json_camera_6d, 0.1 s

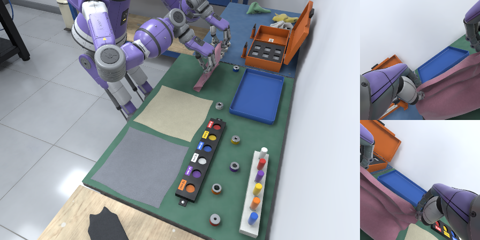R 106 -213 1008, 14 72 68, 91 18 -38, 0, tips 16 42 122, 21 56 125, 4 56 124, -12 52 122. L 184 -346 1135, 15 72 68, -91 -18 38, 0, tips 15 -42 123, 21 -57 125, 4 -57 125, -13 -53 122. Base. Camera 731, 0 -68 -73
{"right": {"position": [0.106, -0.213, 1.008], "rotation": [0.393, -0.671, 0.629, 0.908, 0.177, -0.379], "gripper": 0.000, "thumb": [0.016, 0.042, 0.122], "index": [0.021, 0.056, 0.125], "middle": [0.004, 0.056, 0.124], "ring": [-0.012, 0.052, 0.122]}, "left": {"position": [0.184, -0.346, 1.135], "rotation": [-0.397, 0.673, -0.624, -0.906, -0.180, 0.383], "gripper": 0.000, "thumb": [0.015, -0.042, 0.123], "index": [0.021, -0.057, 0.125], "middle": [0.004, -0.057, 0.125], "ring": [-0.013, -0.053, 0.122]}, "base": [0.000, 0.000, 0.000]}

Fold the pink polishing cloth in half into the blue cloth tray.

{"right": {"position": [0.108, -0.224, 0.995], "rotation": [0.393, -0.671, 0.629, 0.904, 0.156, -0.399], "gripper": 0.001, "thumb": [0.016, 0.047, 0.120], "index": [0.021, 0.052, 0.123], "middle": [0.004, 0.055, 0.124], "ring": [-0.012, 0.053, 0.122]}, "left": {"position": [0.186, -0.357, 1.121], "rotation": [-0.397, 0.671, -0.626, -0.902, -0.158, 0.402], "gripper": 0.000, "thumb": [0.017, -0.047, 0.120], "index": [0.021, -0.052, 0.123], "middle": [0.005, -0.055, 0.124], "ring": [-0.013, -0.053, 0.122]}, "base": [0.000, 0.000, 0.000]}
